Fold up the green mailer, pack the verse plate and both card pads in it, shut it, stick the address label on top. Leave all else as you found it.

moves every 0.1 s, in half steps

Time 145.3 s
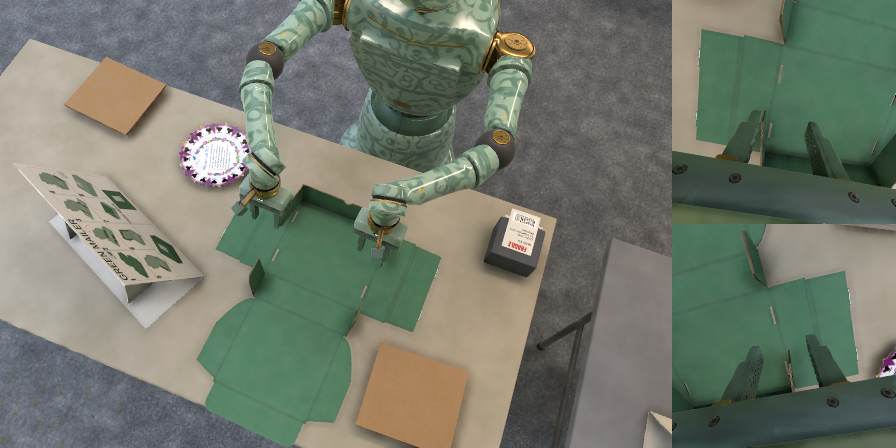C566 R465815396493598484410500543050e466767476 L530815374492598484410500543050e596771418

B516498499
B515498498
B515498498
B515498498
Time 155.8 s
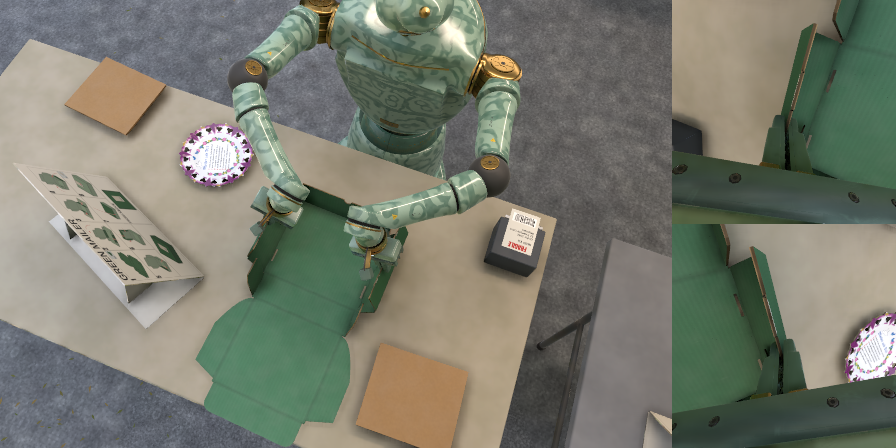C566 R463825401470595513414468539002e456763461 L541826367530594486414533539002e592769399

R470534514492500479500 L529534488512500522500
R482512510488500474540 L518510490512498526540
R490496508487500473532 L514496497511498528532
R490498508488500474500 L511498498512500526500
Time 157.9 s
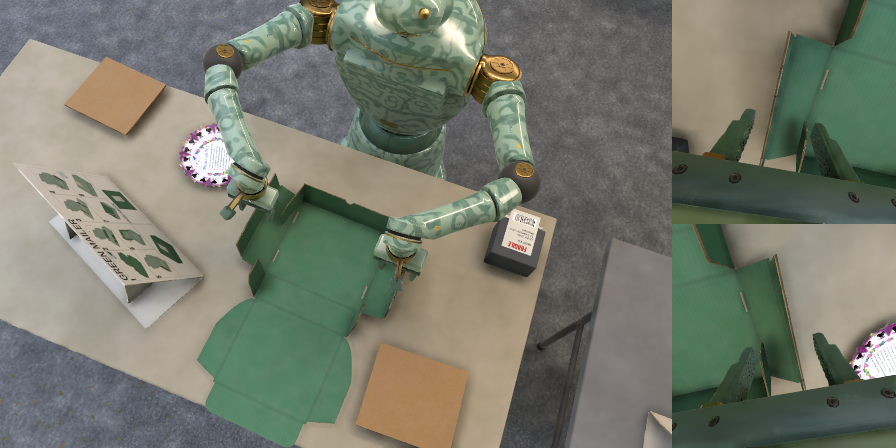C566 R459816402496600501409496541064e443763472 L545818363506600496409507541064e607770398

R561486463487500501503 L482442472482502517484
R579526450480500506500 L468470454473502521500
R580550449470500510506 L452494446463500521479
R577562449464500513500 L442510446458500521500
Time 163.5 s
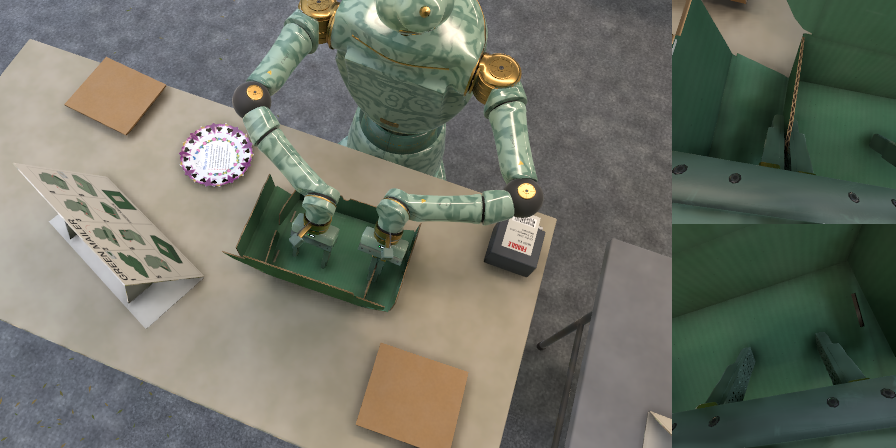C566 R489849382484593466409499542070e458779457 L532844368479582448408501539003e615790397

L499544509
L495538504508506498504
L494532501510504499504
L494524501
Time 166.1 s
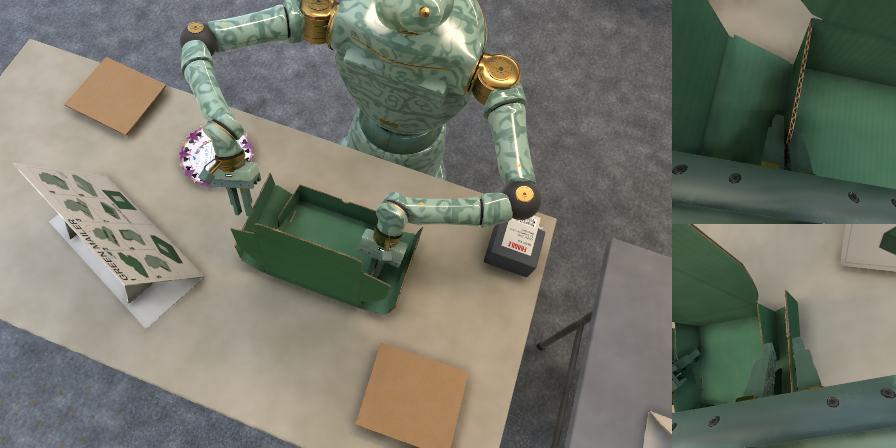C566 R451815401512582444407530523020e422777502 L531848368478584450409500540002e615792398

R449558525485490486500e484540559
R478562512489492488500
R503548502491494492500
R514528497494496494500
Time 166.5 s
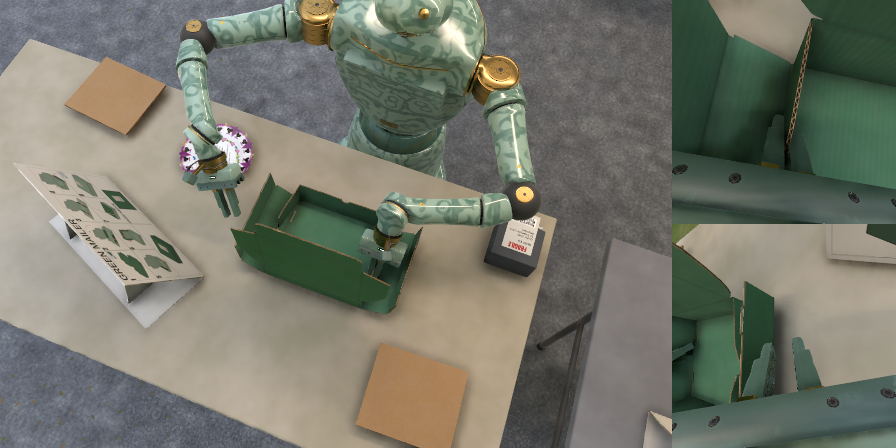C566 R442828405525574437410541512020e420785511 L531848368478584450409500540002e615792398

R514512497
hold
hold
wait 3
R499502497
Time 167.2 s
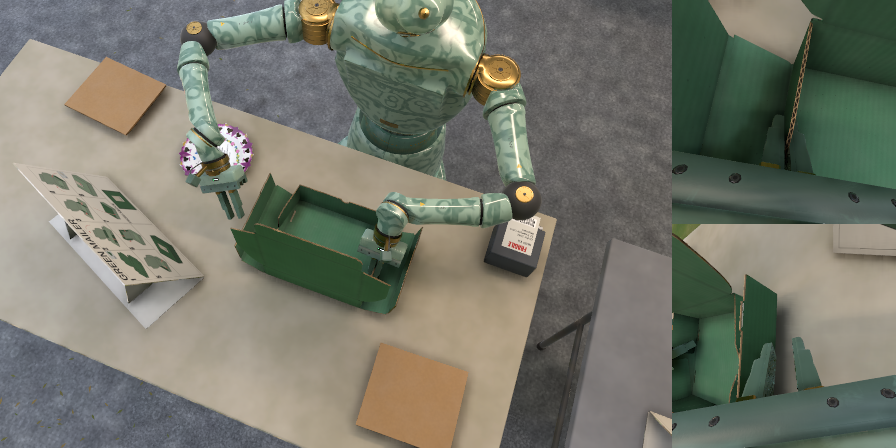C566 R444829405526573436410542511020e420786511 L531848368478584450409500540002e615792398

hold
R499502497
hold
hold
R515494484500494500500
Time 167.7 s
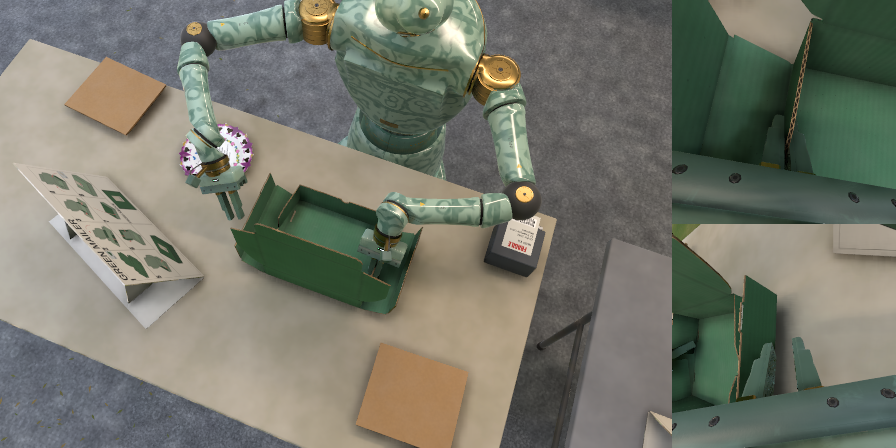C566 R444830404526573436410542511020e420786510 L531848368478584450409500540002e615792398

R532488468500490500517
R544486464499490497500
R547490471497492493532
R544502471495494492500
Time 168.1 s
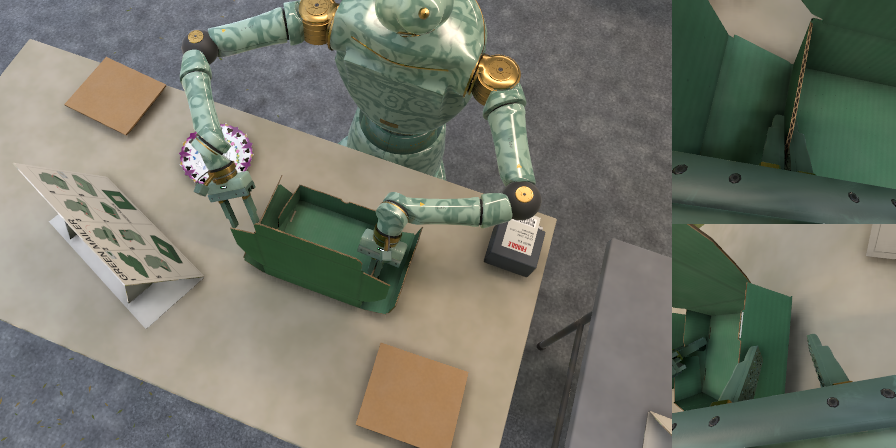C566 R452827398532571438410544505066e422786503 L531848368478584450409500540002e615792398

R541512472495494492512
R539518475497494493500
R540518482499498494490
R539518487500500500500 L501514503504502500500
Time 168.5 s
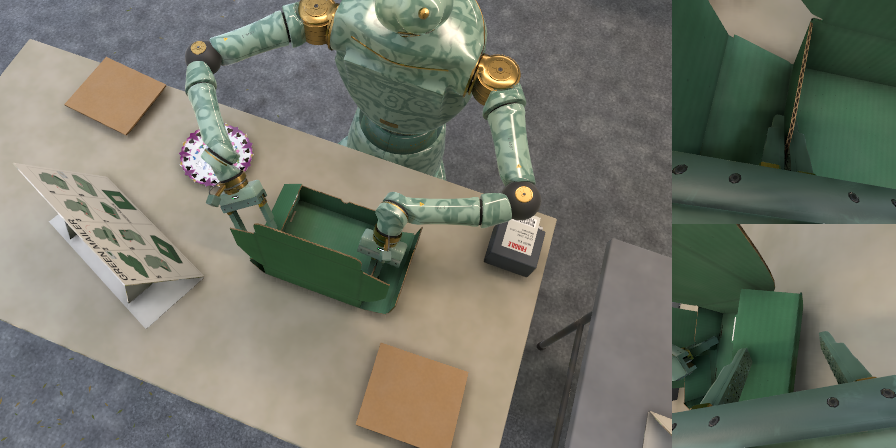C566 R460830393538568437413549500068e424789498 L531848368478584450408501540002e615792398

R539518491501504506485e508490479
R536518495506508513500
R533514497508512517492
R529518499512514522500
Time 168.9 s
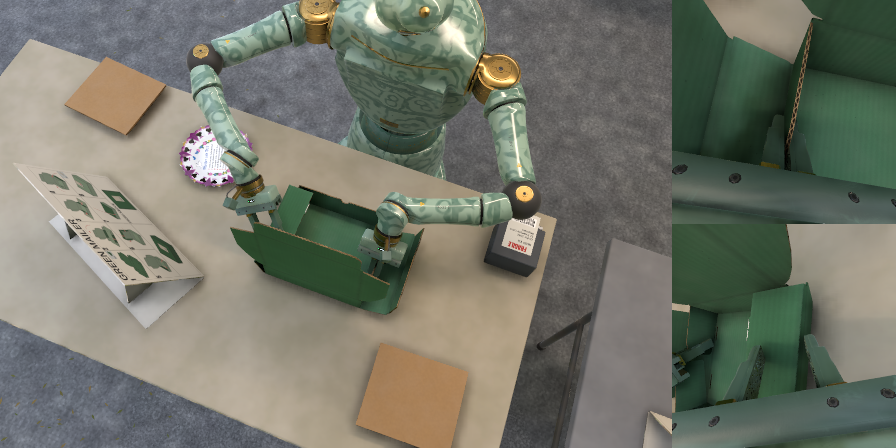C566 R467833392529573437409542507046e426786493 L531848368478583449409501541002e615792398

R524520499512516526494 L499512502
R517520499511518528500
R513524501512518526497
R505526503513518527500
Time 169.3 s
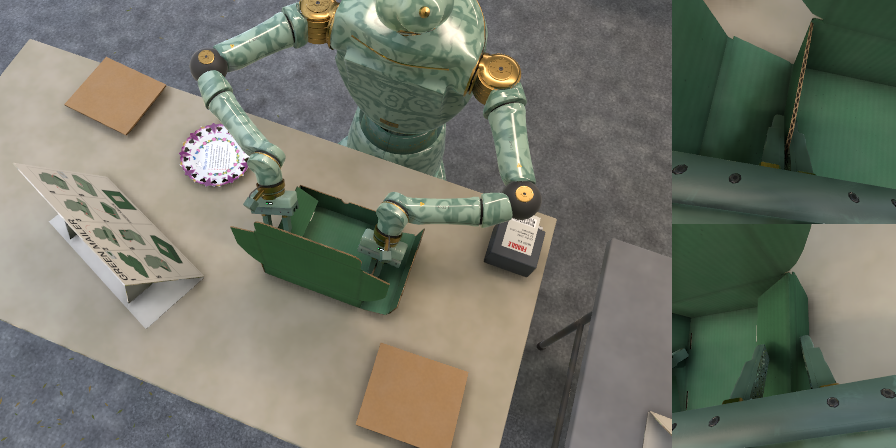C566 R471836391506580441405523521037e430782484 L531848368478583449409501541002e615792398

R502524504513518527497
R498526503512518526500
R497530505512516522496
R495534504509510515500
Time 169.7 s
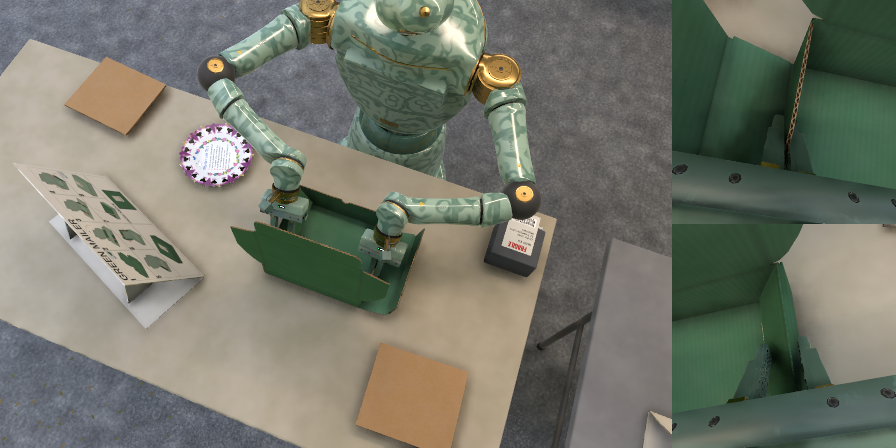C566 R471840392484583447406504534031e436779476 L531848368478583449409501541002e615792398

R498538503505506508469
R496526502
hold
hold
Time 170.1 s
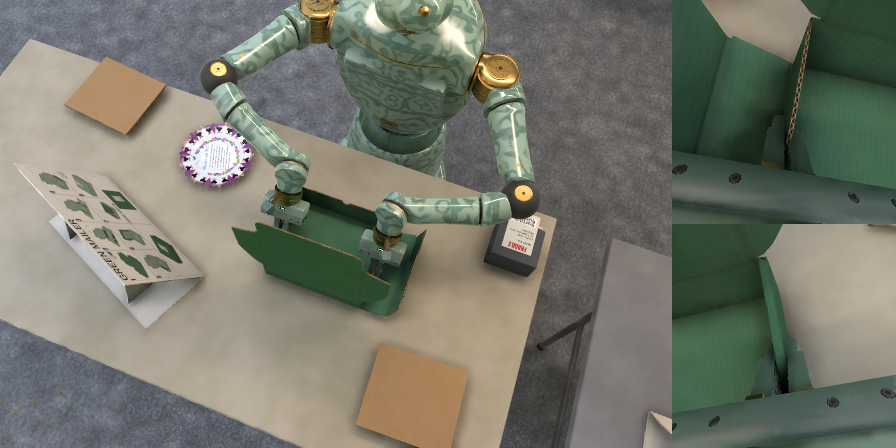C566 R469842393478582448407499538009e437780475 L531848368479583449408501540002e615792398

hold
hold
hold
R511520498505498496500
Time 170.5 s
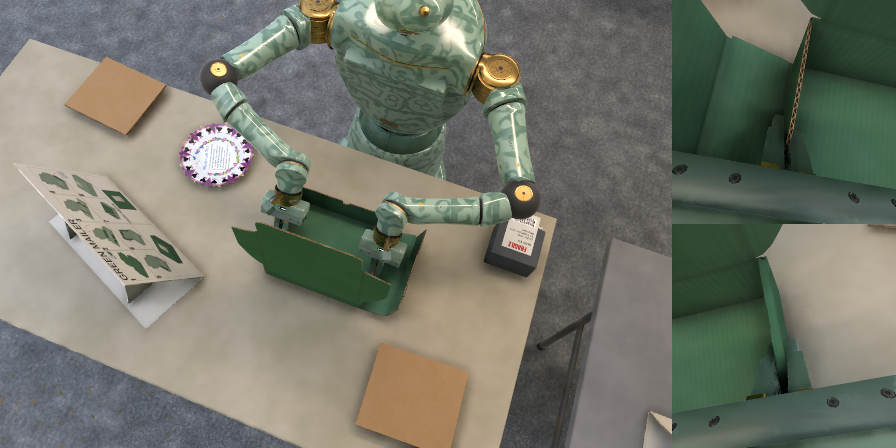C566 R469842393478582448407499538008e437780475 L532848368479583449408501540002e615792398

hold
hold
hold
L498512503506504502510
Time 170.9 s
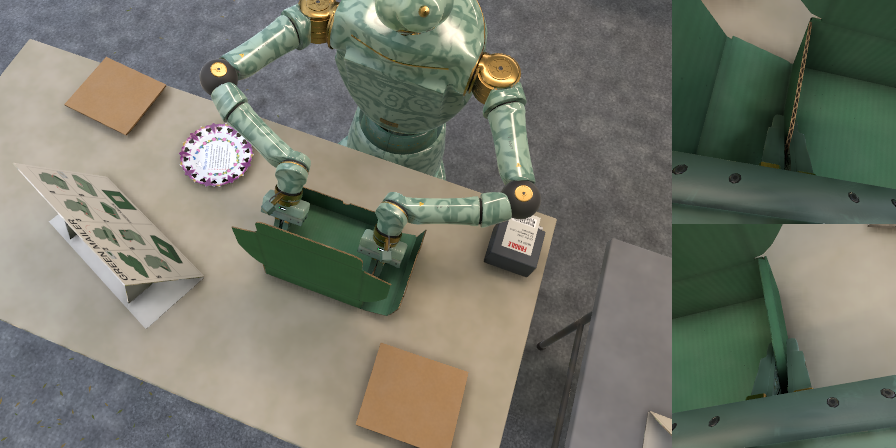C566 R469842393478583448407499538008e437780474 L532849368479583449408501540002e615792398

L498512503506502502508
L498510503
hold
R507518500
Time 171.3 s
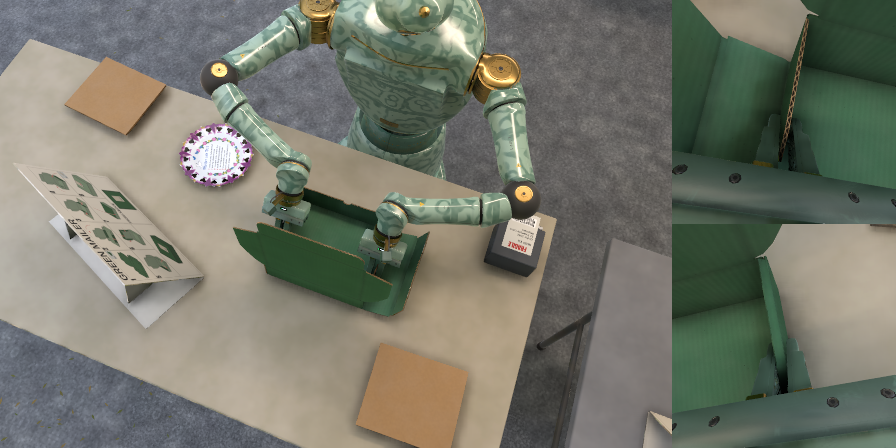C566 R470842393478583448407499538008e437780474 L532849369479584450408500540011e615792398

hold
L497502501503502499514
L497488501
L498466499
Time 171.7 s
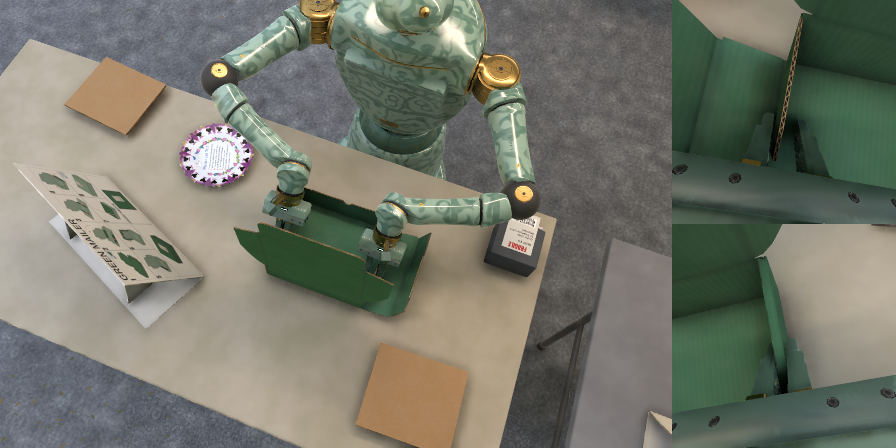C566 R470842392478583448407499537008e437780474 L531848369479585451409500541025e615792398

L501436498
L500414500
L502402497501502503500
L511402490503504507500
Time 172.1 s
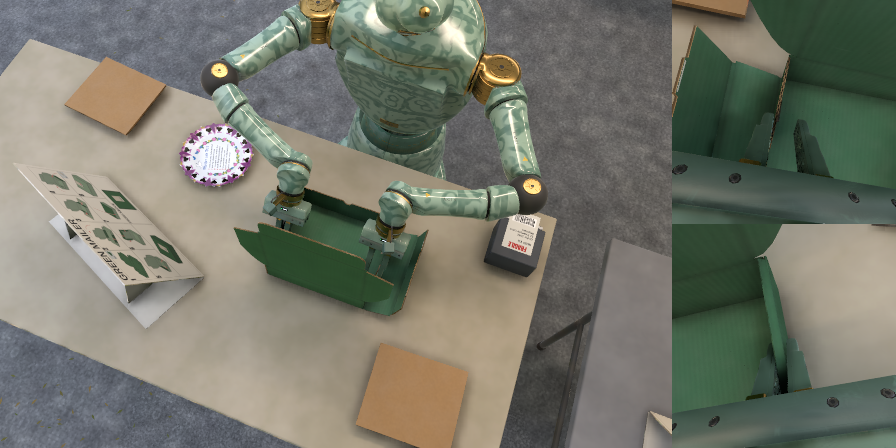C566 R470842393478583448407499537008e437780474 L532834369478584451409500541025e617783397

L534412472506506513500
L557432455508510517497
L575454445508512521500
L583476444508512521500
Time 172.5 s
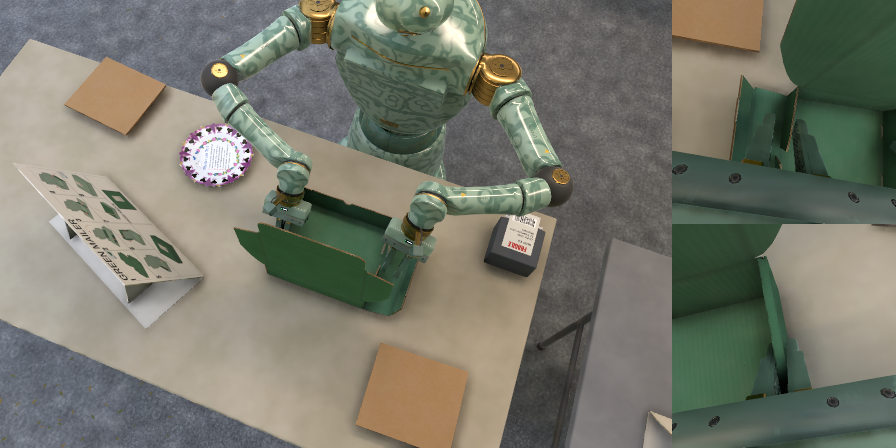C566 R470842392478583448407499537008e437780474 L542816361465583457413487547022e632780401

L587498444508512521500
L585520452508512521500e581524540
L575550467508512521500e571530540
L557572484506512520500e559534537
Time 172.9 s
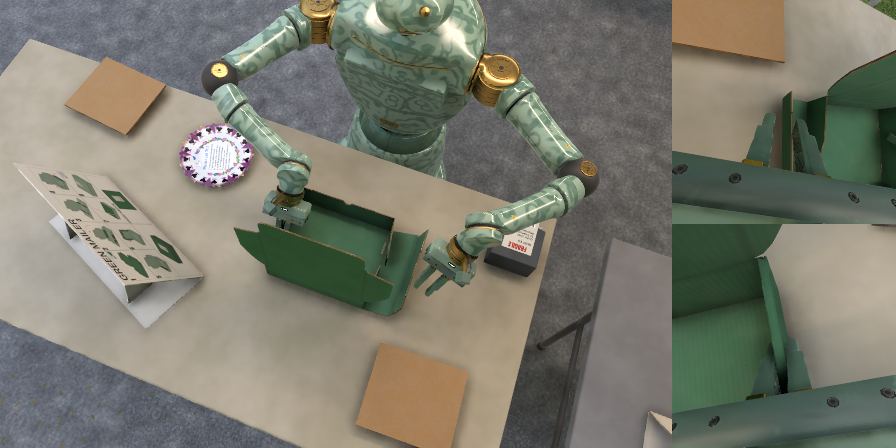C566 R470842392478583448407499537008e437780474 L558818352450580465419472552022e649786409

Re501502498 L530580505506510520500
L507574519506508516500
L496554521504506509500
L494534513501504506500
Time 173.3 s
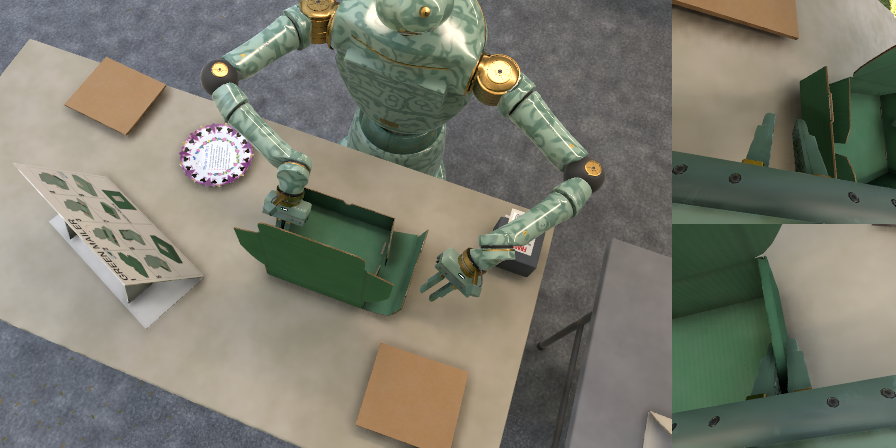C566 R470842392478583448407499537008e438779474 L563835355437573473428459556022e655792414

L496514507
L499504502502500501500
hold
hold
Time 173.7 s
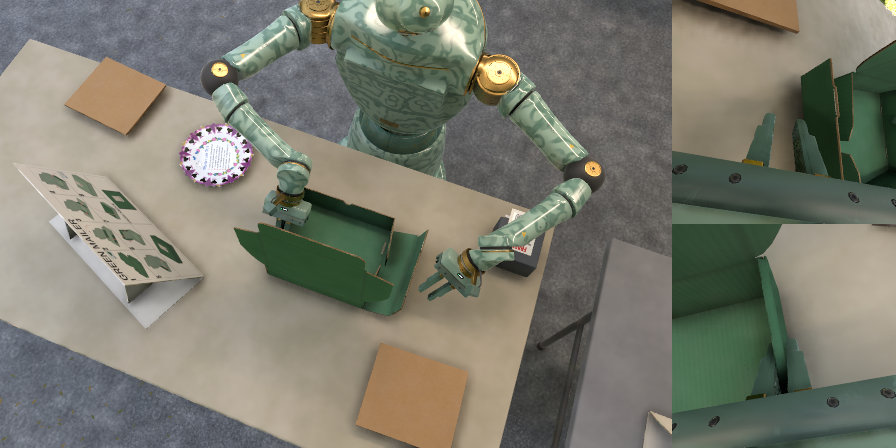C566 R470842392478583448407499537008e438779474 L563836356436573474429458557022e655792414

hold
hold
L497504498
hold
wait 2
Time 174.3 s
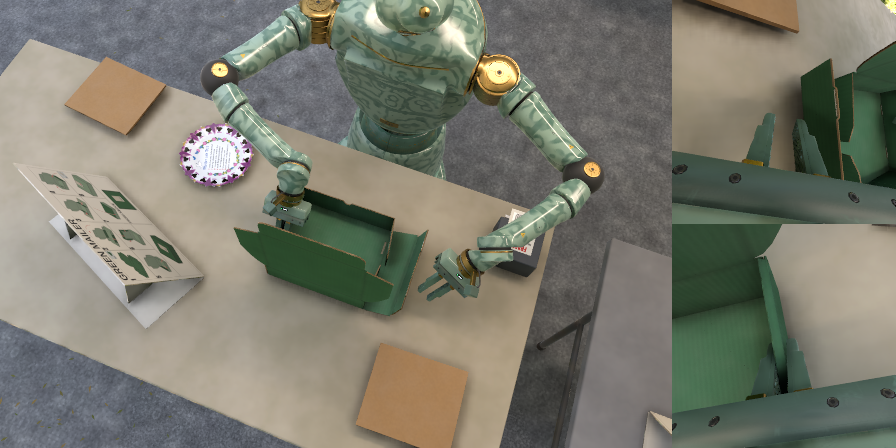C566 R470842392478583448407499537008e438779474 L562837356436573474429458557022e655793414

L480488509500502500500
L461474520500504500507
L449470525501504503500
L444476521502504504521
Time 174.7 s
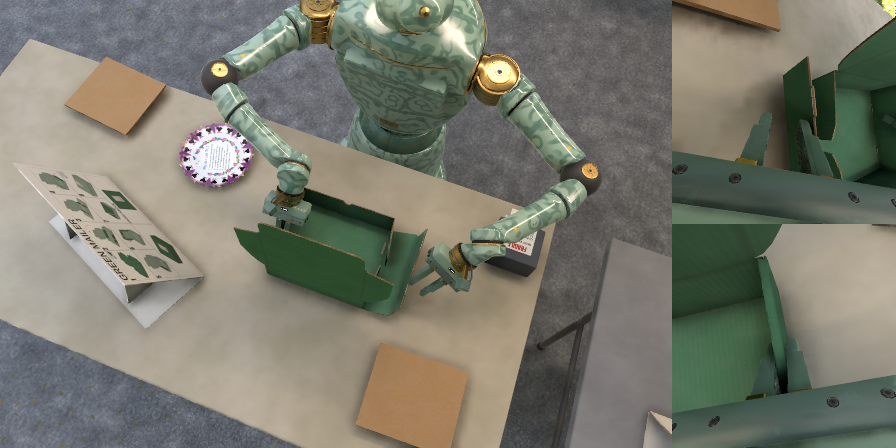C566 R470842392478583448407499537008e438779474 L556833359435572475431457558029e652792412

L442484518503504507500
L438494515503506507528
L439510514504506509500
L442520513505506508490
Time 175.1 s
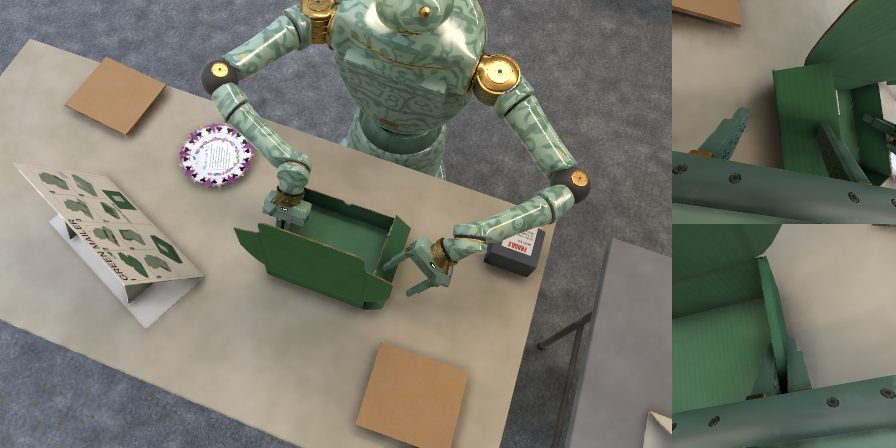C566 R470842392478583448407499537008e438779474 L543831363431569479435453560078e645794408

L452518517501500503500
L457512523498496496485
L465512525496492488500
L472512522494488480492
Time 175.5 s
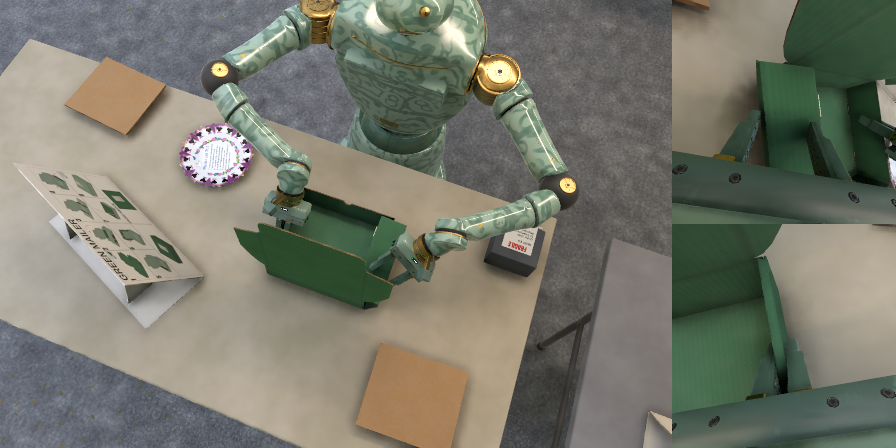C566 R470842392478583448407499537008e438779474 L534833367432570477433455559053e639795405

L477518518492486476500
L481518514490484475495
L487522513491482473500
L491524511492482471497
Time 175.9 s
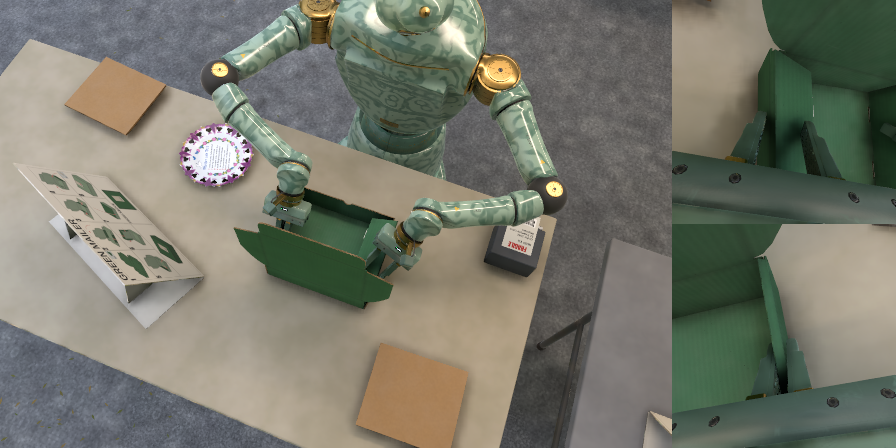C566 R471842392478583448407499537008e438779474 L531836369447577466421469553040e630793401

L496524507490482470500e444482484
L501526503489482472496
L504528500491482473500
L503534502494484475497
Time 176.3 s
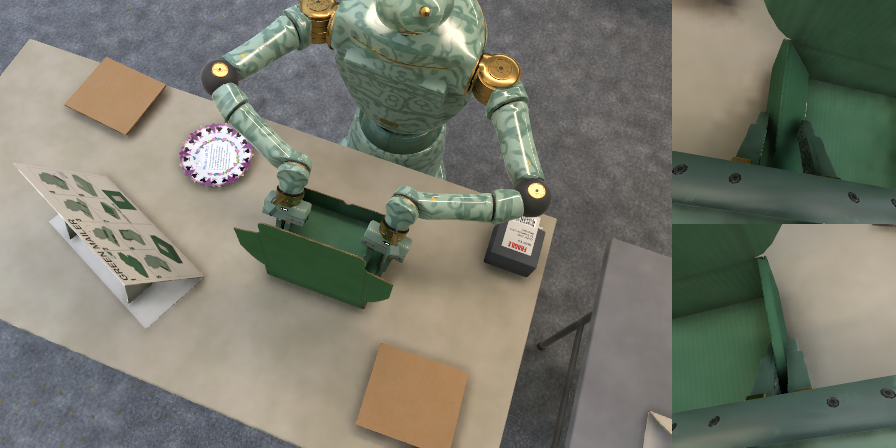C566 R471842392478583448407499537008e438779474 L530840371470583453410491542034e619790398

L504534500496488483500
L503534499498494492469
L503526499
hold
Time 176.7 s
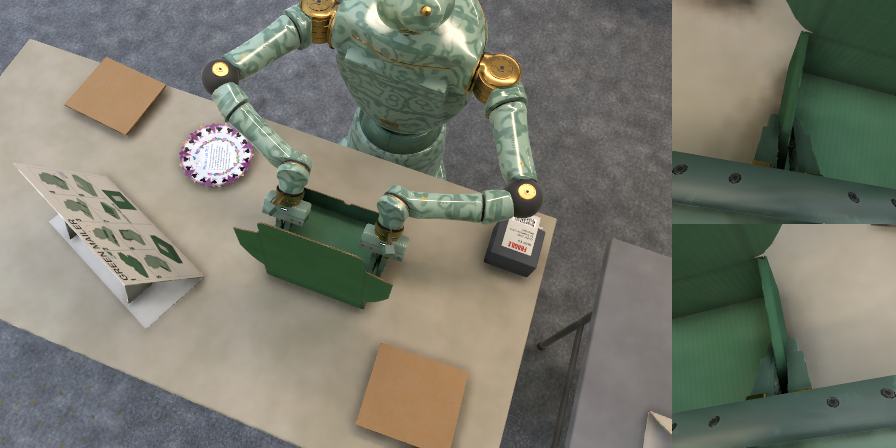C566 R470842393478583448407499538008e438779474 L533843369480583448407501537010e615791398

hold
hold
hold
L487520509
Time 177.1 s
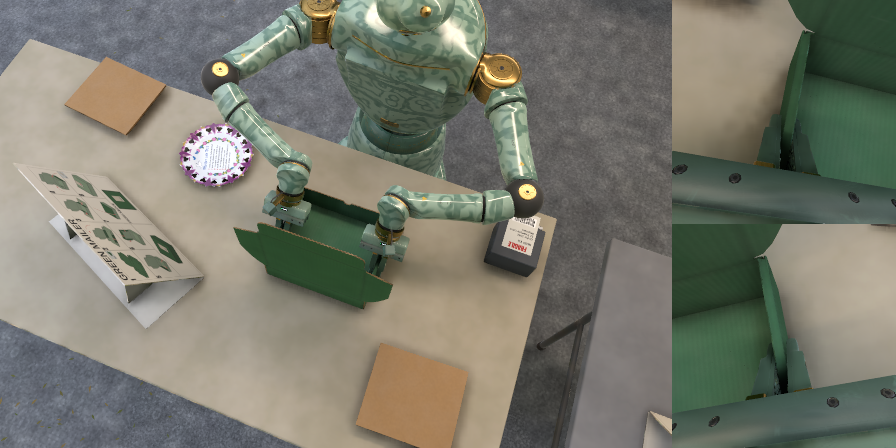C566 R470842393478583448407499538008e437779474 L533843369480583448407501537008e616791398

hold
hold
hold
hold
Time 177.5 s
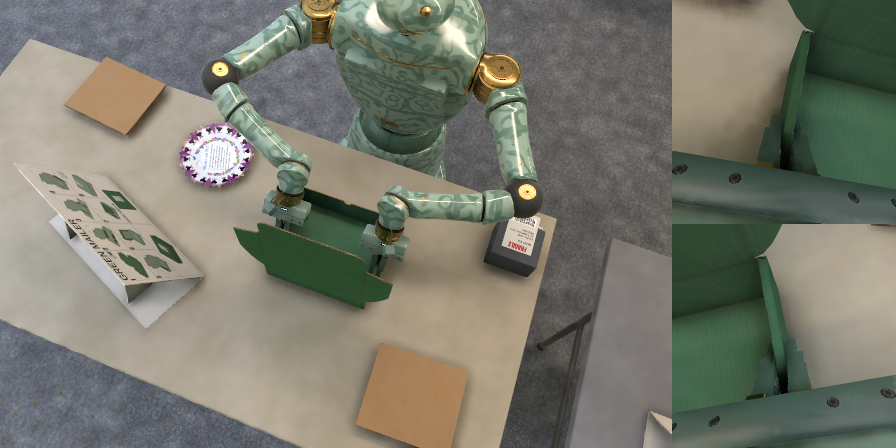C566 R470842393478583448407499538008e437779474 L533843369480583448407501537008e615791398

R504526500503498495508 L490528508504502500508
R504534500 L494536506
R503540499502498497508 L498542503504500500508
R503542499 L499542502
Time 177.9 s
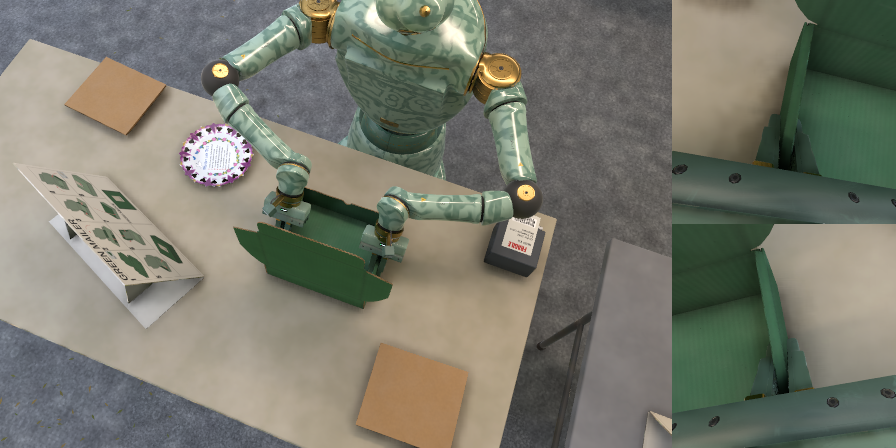C566 R470845393478583448407499538009e438781474 L533846370480583448407501537010e615792398

R503536499 L500534500504502500508
R503536499 L500536500
R501534498502498497500
hold
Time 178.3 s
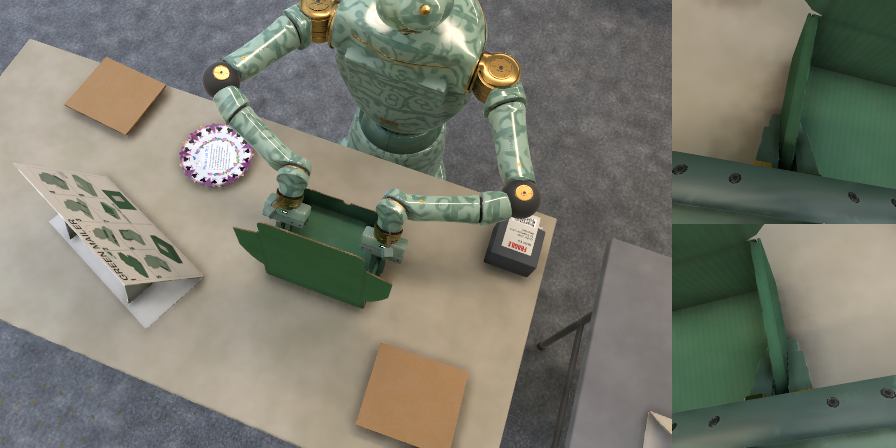C566 R470847393478584449407499537009e438782474 L533848370481584449407501537010e615793398

L499532497
hold
R502530497499498497509 L499532497501502503509
hold
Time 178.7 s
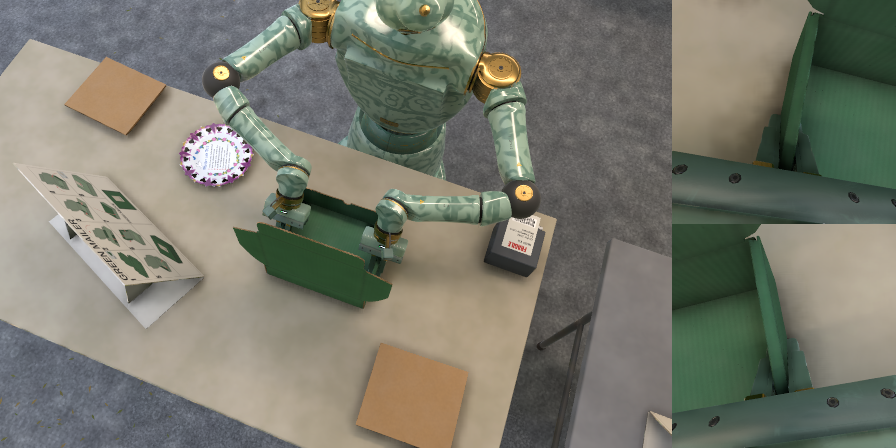C566 R470847393479584450407499538009e438782473 L533848370481584450407501537010e615793398

R500532496498498499509 L499532497498502503509
R500532496 L499534497498502503500
R499534497498498499509 L499534497498502503509
hold
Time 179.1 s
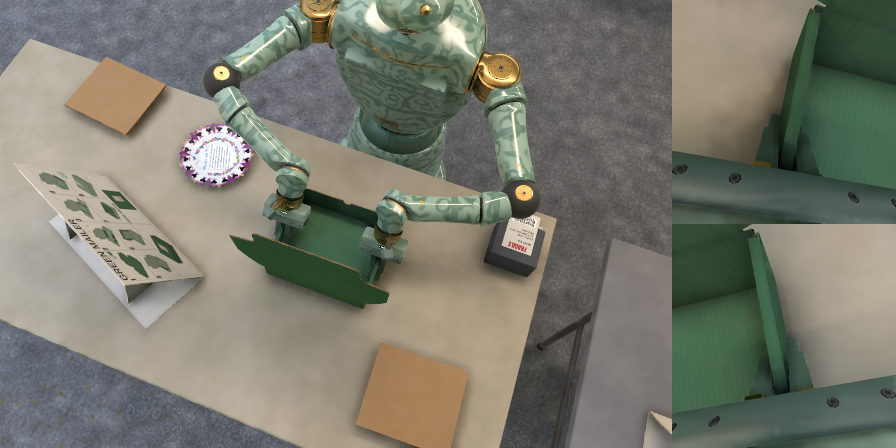C566 R470848393479585451407499537010e438782473 L533848370481585450407501537010e615793398

hold
hold
hold
hold
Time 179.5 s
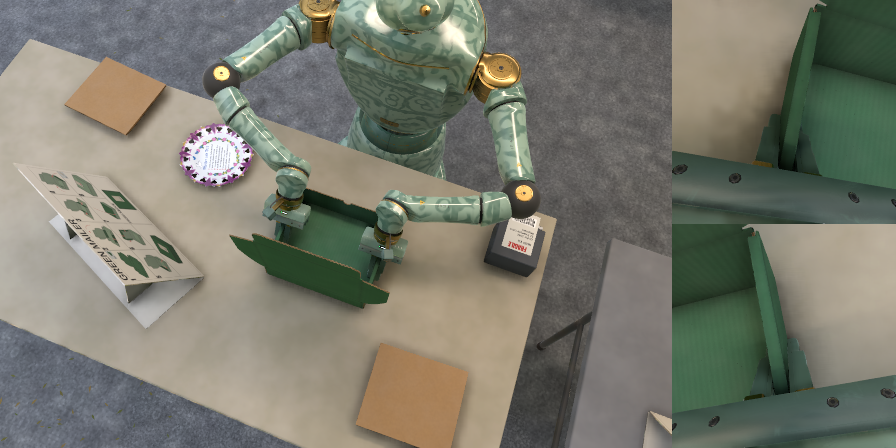C566 R470848393480585451407499537010e438782473 L533848370481585451407500537010e615793398

R499532494
R499534494
hold
R499536494
hold
R499536494494498501509
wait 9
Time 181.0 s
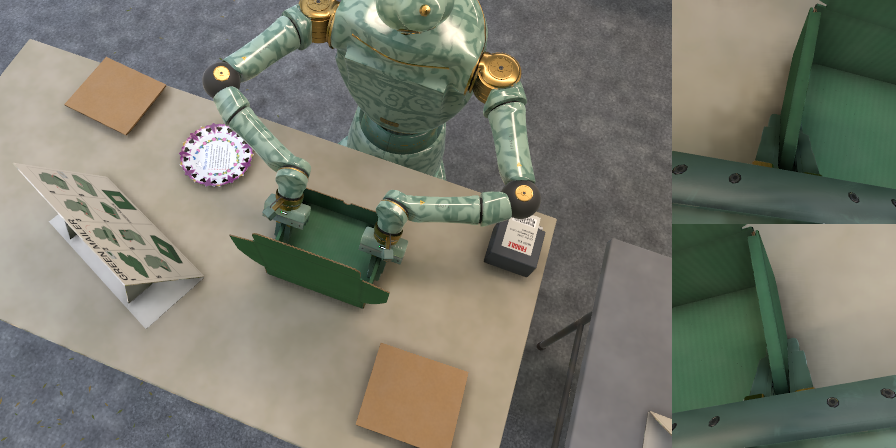C566 R470848393480585451407499537010e438782473 L533848370481585451407500537010e615793398

R499532494494498501505 L498530496496502502504
R499516494 L499516497
R500498496494498501521 L498502496496502502521
R500488496 L499492497
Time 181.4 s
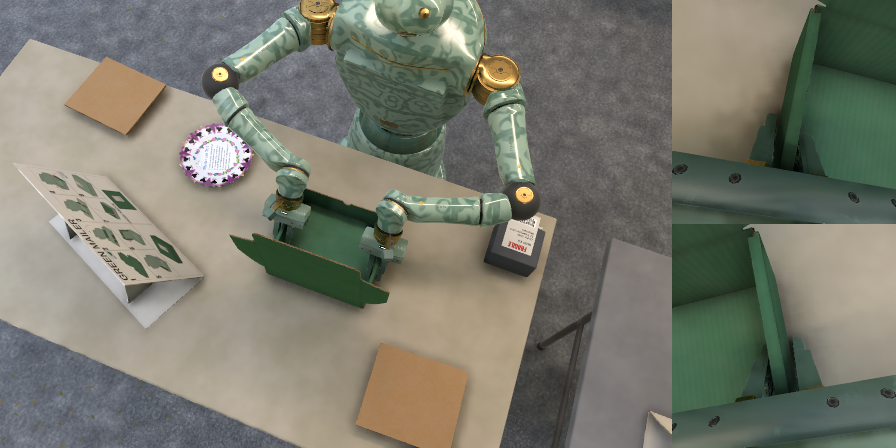C566 R471847393480585451407499537031e438782474 L533848370481585451407500537030e615793398

R499478494494498501523 L499482497496502502526
R498462496 L499464497
R500450500 L501452498
R500466500 L503466499
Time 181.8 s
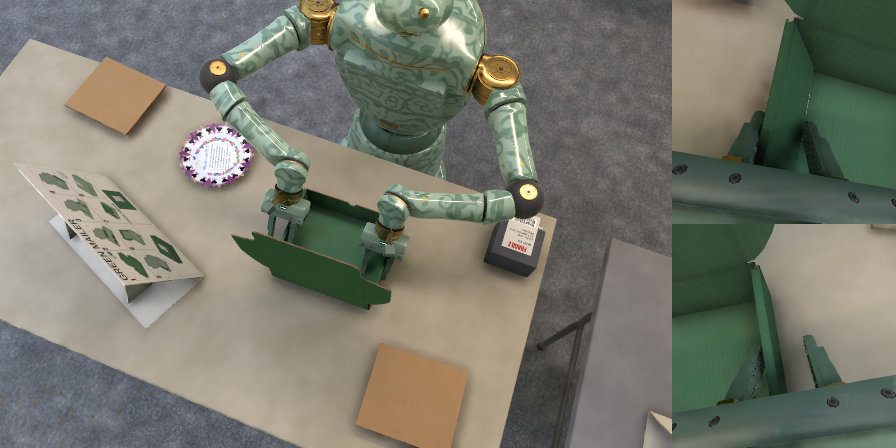C566 R470840393480584449407500536044e437778475 L532841370480584450407500537044e616789397

R500490500 L502488501
hold
hold
hold
hold
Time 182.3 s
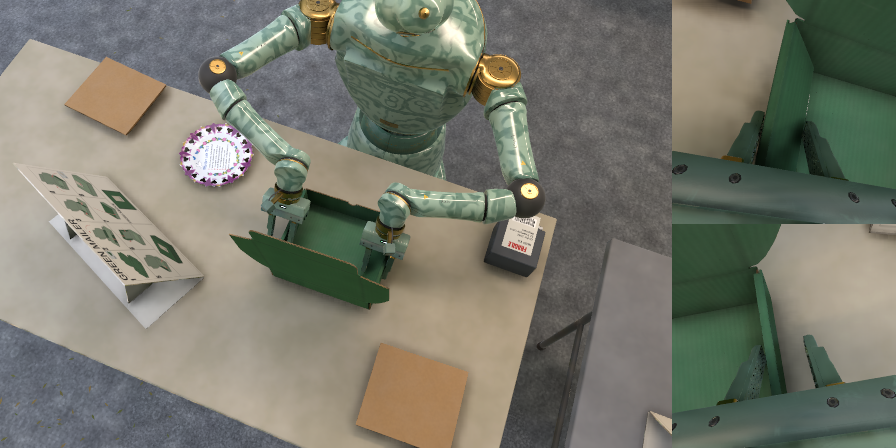C566 R470838393480584449407500536044e437777475 L533839370480584450407500537044e616788397

R501502503
R500502504e500494500 L501502503
hold
hold
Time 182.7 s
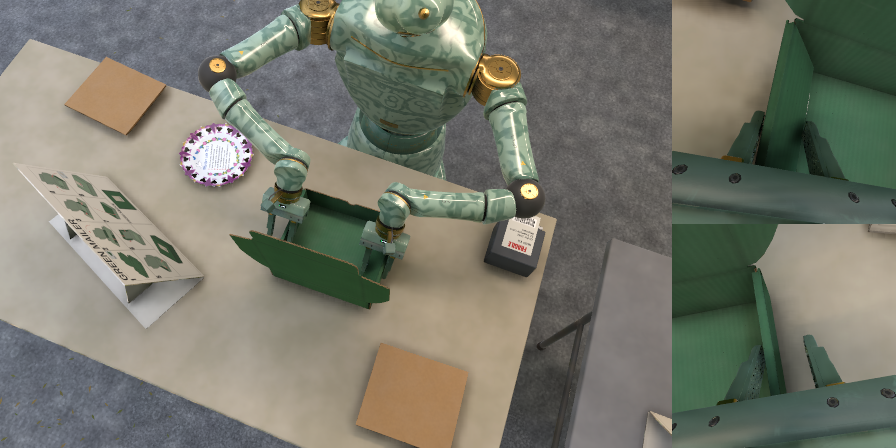C566 R470838393480584449407500536044e437776475 L533840370480584450407500537044e616789397

hold
L499514502500500500494e500502500
L499526502500500500490e497508501
R500502500 L499528502500500500492
